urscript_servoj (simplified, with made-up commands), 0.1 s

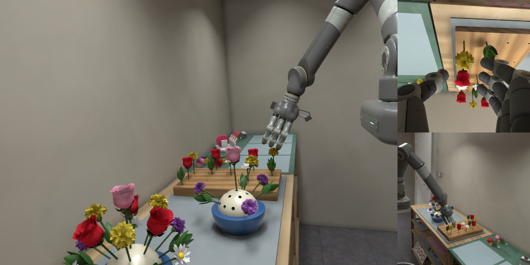R joints 90 39 43 124 -17 16 -139, 438 -336 179, 42 4 -91, -1 100 5, 58, tips 0 -41 176, 30 39 178, 0 40 178, -30 40 178. Torso joints 865. Base. Camera 321 837 426, 35 -92 -16, -94 -34 -9
servoj([1.5791, 0.6754, 0.7506, 2.1649, -0.2889, 0.2789, -2.4296])
rq_move(158)
set_thumb([0.000, -0.041, 0.176])
set_index([0.030, 0.039, 0.178])
set_middle([0.000, 0.040, 0.178])
set_ring([-0.030, 0.040, 0.178])
set_torso([0.865])
set_base([0.000, 0.000, 0.0000])

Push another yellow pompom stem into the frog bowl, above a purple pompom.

servoj([1.5496, 0.7034, 0.7163, 2.1620, -0.2960, 0.2429, -2.4137])
set_thumb([0.000, -0.042, 0.176])
set_middle([0.000, 0.039, 0.178])
set_base([0.000, 0.000, 0.0001])
